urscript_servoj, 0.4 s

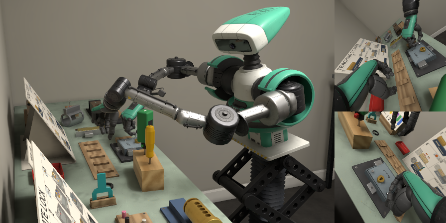R joints 106 73 -96 125 74 -60 34, 474 -204 52, -7 -2 -100, 92 38 -8, 0, tips 17 35 106, 19 54 107, 6 43 69, -10 41 61, -22 40 55. L joints 89 15 -56 61 93 -74 -45, 626 -27 135, 9 -13 -99, -13 98 -14, 29, tips 15 -24 125, 23 -68 125, 6 -69 125, -10 -40 66, -21 -39 60. Torso joints 200. Base. Camera 922 1314 577, -35 -90 -26, -93 37 -1
servoj([1.8524, 1.2823, -1.6820, 2.1885, 1.2852, -1.0526, 0.5944]) # right
rq_move(255) # right
set_thumb([0.017, 0.035, 0.106]) # right
set_index([0.019, 0.054, 0.107]) # right
set_middle([0.006, 0.043, 0.069]) # right
set_ring([-0.010, 0.041, 0.061]) # right
set_little([-0.022, 0.040, 0.055]) # right
servoj([1.5523, 0.2640, -0.9858, 1.0607, 1.6202, -1.2984, -0.7788]) # left
rq_move(177) # left
set_thumb([0.015, -0.024, 0.125]) # left
set_index([0.023, -0.068, 0.125]) # left
set_middle([0.006, -0.069, 0.125]) # left
set_ring([-0.010, -0.040, 0.066]) # left
set_little([-0.021, -0.039, 0.060]) # left
set_torso([0.200])
set_base([0.000, 0.000, 0.0000])

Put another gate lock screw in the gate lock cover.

servoj([1.8413, 1.2782, -1.6866, 2.1823, 1.2742, -1.0417, 0.5957]) # right
set_thumb([0.017, 0.036, 0.105]) # right
set_index([0.019, 0.053, 0.106]) # right
set_little([-0.021, 0.039, 0.056]) # right
servoj([1.5523, 0.2637, -0.9859, 1.0597, 1.6202, -1.2984, -0.7793]) # left
set_middle([0.006, -0.070, 0.125]) # left
set_base([0.000, 0.000, 0.0001])
